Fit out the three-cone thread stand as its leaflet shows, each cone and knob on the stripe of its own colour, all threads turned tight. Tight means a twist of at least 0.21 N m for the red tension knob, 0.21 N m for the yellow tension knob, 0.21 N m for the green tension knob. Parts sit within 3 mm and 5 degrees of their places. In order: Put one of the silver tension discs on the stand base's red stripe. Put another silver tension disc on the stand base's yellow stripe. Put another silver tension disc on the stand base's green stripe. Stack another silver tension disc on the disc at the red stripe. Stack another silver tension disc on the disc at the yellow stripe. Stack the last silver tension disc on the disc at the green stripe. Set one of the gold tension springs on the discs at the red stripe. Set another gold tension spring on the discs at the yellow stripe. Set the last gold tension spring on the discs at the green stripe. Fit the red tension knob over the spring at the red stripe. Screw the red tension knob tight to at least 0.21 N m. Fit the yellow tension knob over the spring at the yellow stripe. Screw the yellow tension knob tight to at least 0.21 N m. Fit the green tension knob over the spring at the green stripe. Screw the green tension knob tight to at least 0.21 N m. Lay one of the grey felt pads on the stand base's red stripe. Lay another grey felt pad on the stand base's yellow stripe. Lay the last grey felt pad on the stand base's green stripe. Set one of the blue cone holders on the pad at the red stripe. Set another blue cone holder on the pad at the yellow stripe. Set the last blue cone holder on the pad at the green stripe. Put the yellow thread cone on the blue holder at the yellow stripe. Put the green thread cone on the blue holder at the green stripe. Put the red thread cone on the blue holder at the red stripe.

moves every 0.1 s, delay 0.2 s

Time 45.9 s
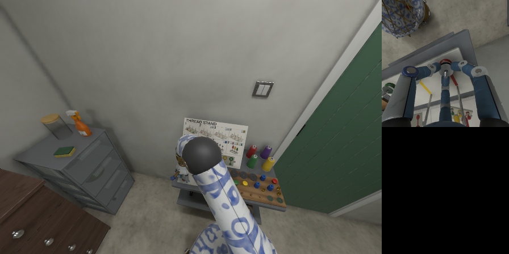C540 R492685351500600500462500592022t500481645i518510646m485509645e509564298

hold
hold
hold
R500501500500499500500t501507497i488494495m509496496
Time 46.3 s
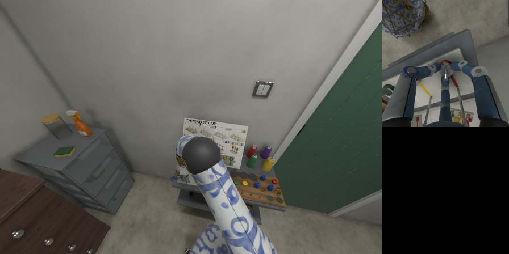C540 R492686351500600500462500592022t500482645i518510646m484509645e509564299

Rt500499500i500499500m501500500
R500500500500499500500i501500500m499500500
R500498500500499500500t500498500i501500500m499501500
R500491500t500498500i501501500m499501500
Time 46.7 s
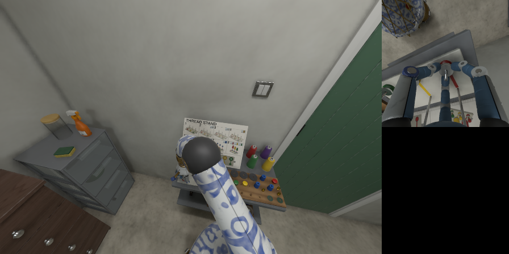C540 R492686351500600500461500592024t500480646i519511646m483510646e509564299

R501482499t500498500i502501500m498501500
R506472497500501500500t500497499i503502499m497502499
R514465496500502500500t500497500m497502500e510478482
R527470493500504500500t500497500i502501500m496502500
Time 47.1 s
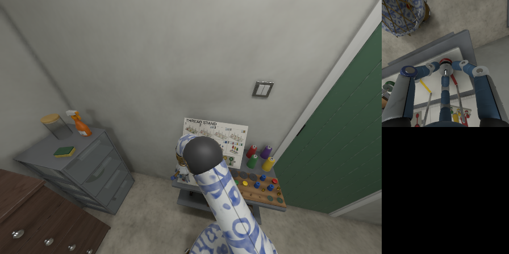C540 R493681351500600500460500592029t500478646i521512646m482511646e511560295

R537480489500505500500t500497501m497502501
R545491487499505500500
R549498487499505499500
R550502487500506499500
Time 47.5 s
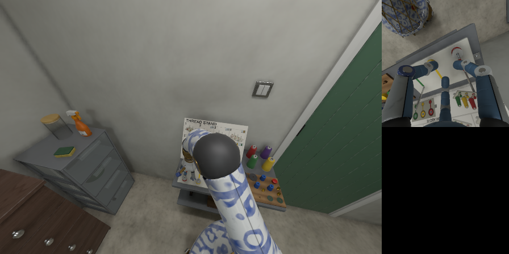C540 R505670347499600501466499594036t500474646i523513646m478513646e519551289

R550503487500506500500
R551503487500506500500m499500500
R551503488499505499500
R550503488499505499500
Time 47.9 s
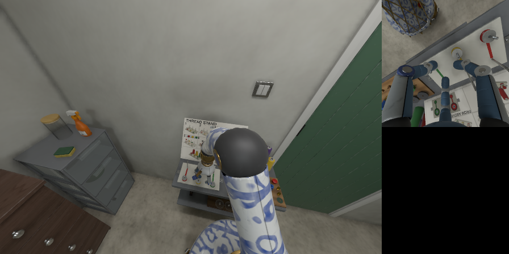C540 R527671342499600500474499597037t500474646i523513646m477513646e529547288

R550503488500506499500
R550504488500506500500e518499502
R550504489500505500500
R550503489500505499500
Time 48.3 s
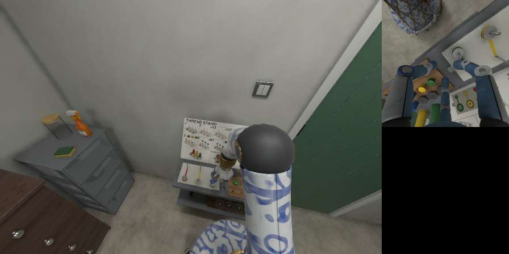C540 R550673336500600500482500598038t500473646i523513646m477513646e539545289

R551503489500506499500
R550504488499506500500
R550504489499506500500
R551504489500505499500
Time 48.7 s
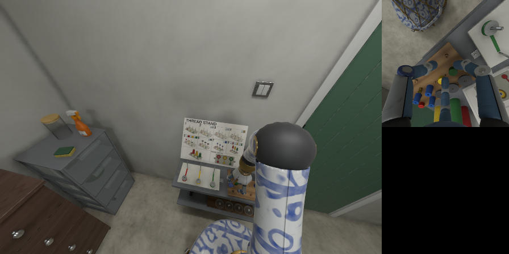C540 R572674332500600500491500600038t500473646i523513646m477513646e549546291

R551504489500505499500
R550504489500506500500
R549504490500506500500
R545505490500504499500
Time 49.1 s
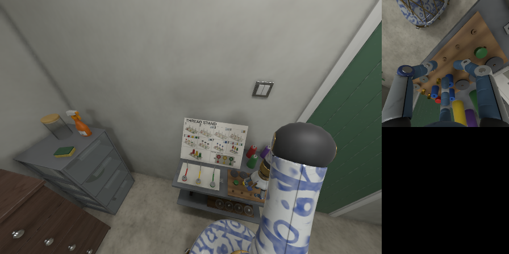C540 R594676327499600500499500600038t500473646i523513646m477513646e561549293

R539505491500502499500e519509505
R525505494
R511506498
R503504500
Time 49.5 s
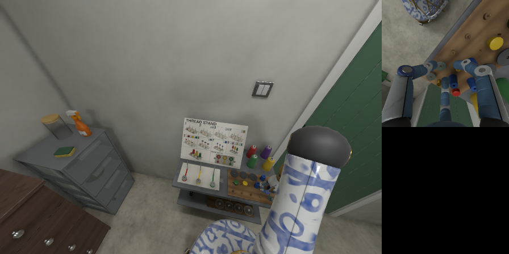C540 R612678322499600500504500600038t500473646i523513646m477513646e570553295

hold
hold
hold
hold
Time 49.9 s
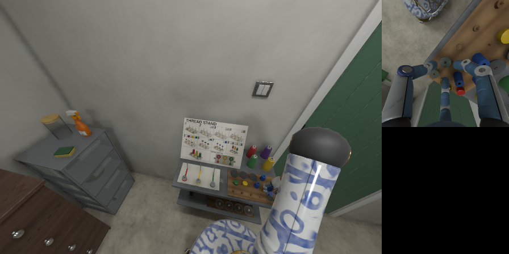C540 R614679322500600500504500600038t500473646i523513646m477513646e571554295

R500506499
R500512499
R500517499
R500519500
R500516500
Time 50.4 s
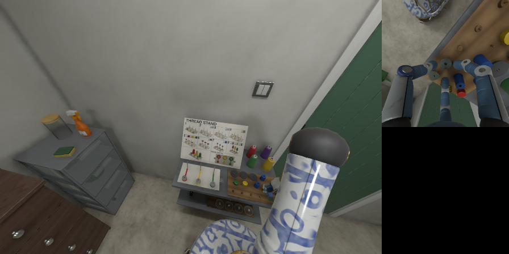C540 R614683322500600500504500600038t500473646i523513646m477513646e573556297

R500510500
hold
hold
Rt500502500i498499500m502499500
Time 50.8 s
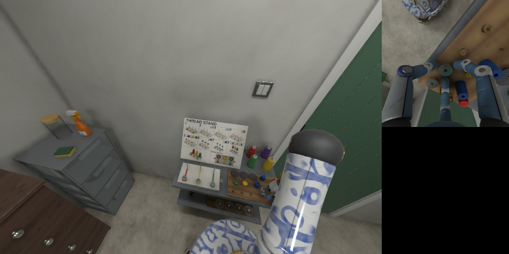C540 R614689322500600500504500600037t500473646i523513646m477513646e575559299

Rt500504500i496498500m503498500
Rt500504500
Rt500504500i496498500m503498500
Rt500504500i496498500m503498500
Rt500504500m503498500
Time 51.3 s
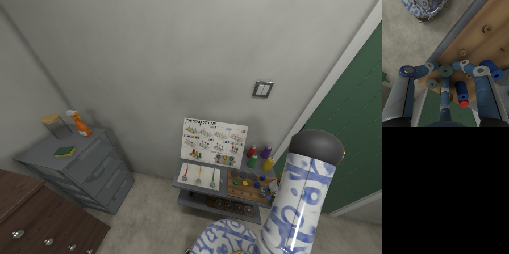C540 R614689322500600500504500600031t500477646i520512646m479512646e575559299

Rt500504500i496498500m503498500
Rt500502499i497498499m503499499
R500501500t500508496i489493494m511494495
Rt500514493i481489489m518490490
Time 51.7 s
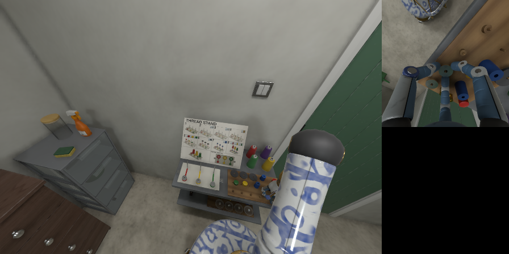C540 R614689322500600500504500600026t500480647i518511647m481511647e575559299

R500500500t500516492i479488487m520489488
R500494500
R498488500m519491490
R489482502
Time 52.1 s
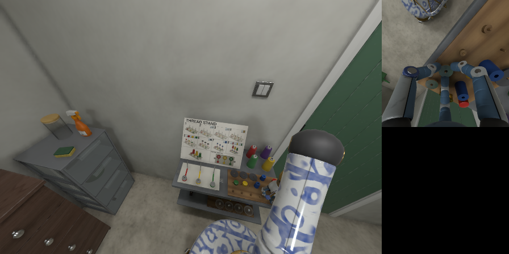C540 R614688322500600500504500600022t500482646i517510646m483509645e575558299

R478478505500499500500i479487488
R467475509500496500500
R459475510500494500500
R454480511500493500500
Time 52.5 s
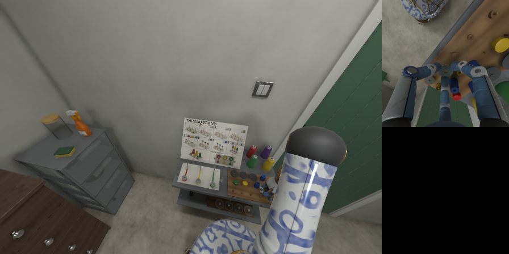C540 R605679324500600500501500600022t500482646i517510646m483509645e566551294

R452485511500493500500
R451490512499494500500
R450495513499494501500e473495496
R450499513500493501500m519492491e475498499
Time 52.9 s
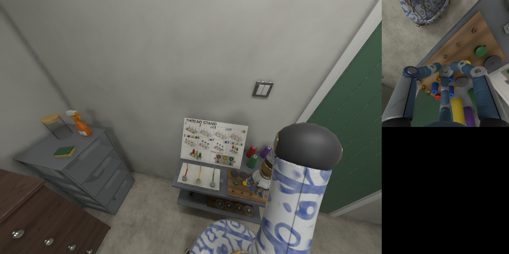C540 R584672329501600500491500600022t500482646i517510646m483509645e553545289

R450500512500493501500
R450499512500494500500
R450498513500494500500
R450496513500493501500
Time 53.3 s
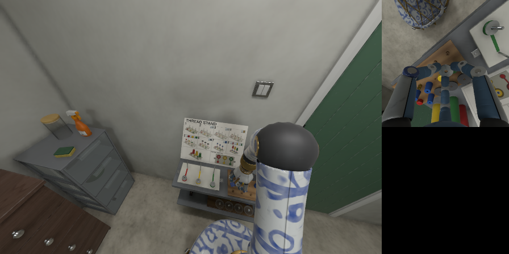C540 R562672335501600500482500598022t500482646i517510646m483509645e542545289

R450496512500493501500
R450499513500494501500
R450503512500493501500
R451507512500493500500
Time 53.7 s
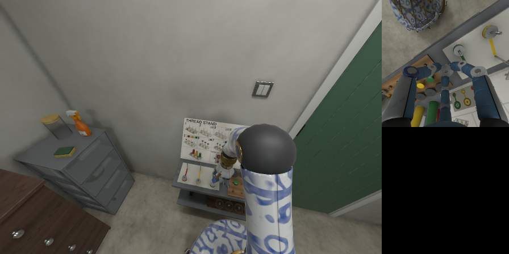C540 R540671340500600500472501596022t500482646i518510646m483509645e533546288

R452509512501494500500
R457511511501495501500
R465511509500497501500e480512507
R479509505
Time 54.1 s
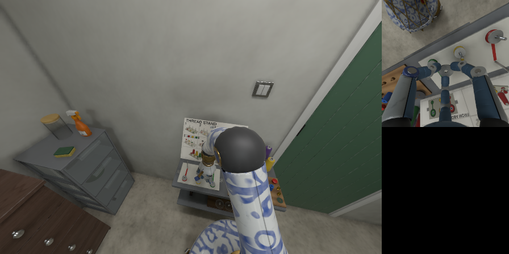C540 R519674345501600500463500593022t500482646i518510646m483509645e524551292

R491506502
R498503501
hold
Ri478487487m519493490
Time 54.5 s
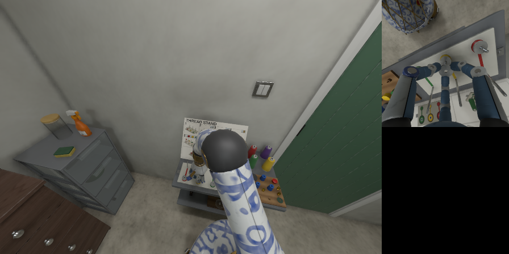C540 R513677347500600499463501593022t500482646i518510646m483509645e520554294

hold
hold
R501501499
R501503499
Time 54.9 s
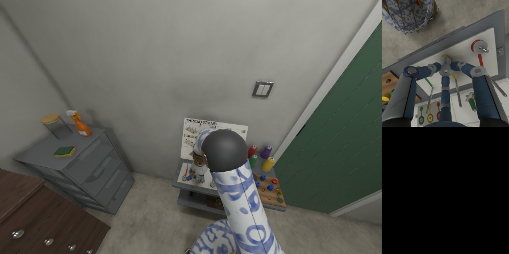C540 R513677347500600500462500593022t500482646i518510646m484510645e520554294

R500503499
R500502500
R500502500
hold
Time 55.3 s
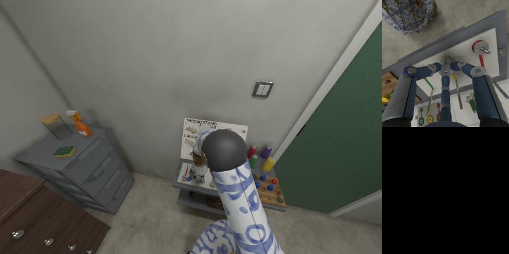C540 R513679347500600500462500593022t500482646i518509646m484510645e520554294

R500501500
R501501499t501514493i478489487m518491490
R501502500
R500503500
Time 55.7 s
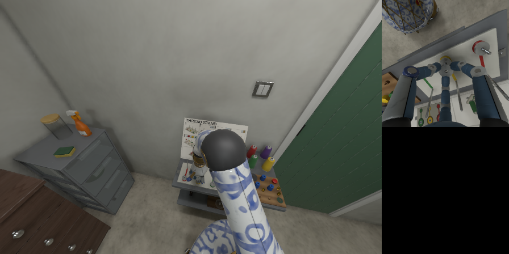C540 R513679347500600500462500593022t500482645i518510646m484510645e520554295

R500503500
R500504500
R500504500
R500505500t501514493i478487486
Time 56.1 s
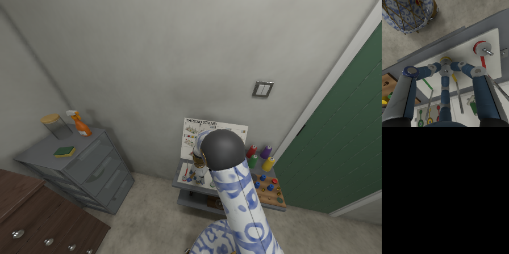C540 R513681347500600500462500593022t500482645i517510646m483510645e519555296

R500505500
R500505500
R500504500
R500504499
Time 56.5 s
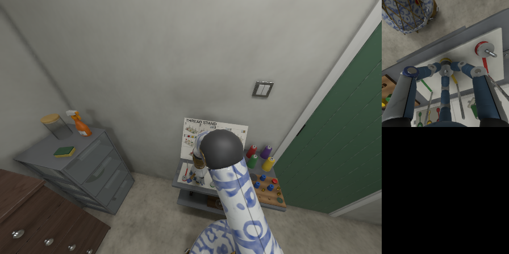C540 R514683347500600500463500593022t500482645i517510646m483510645e519557297

R500505500
R500505500
R500505500
R500504500
